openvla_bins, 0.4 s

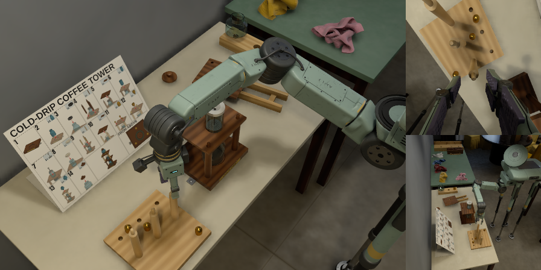R -82 130 1112, 0 62 78, -35 -73 58, 44. Base. Camera 1156, 0 -62 -78

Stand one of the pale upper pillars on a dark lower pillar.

128 134 136 128 128 128 86 128 128 128
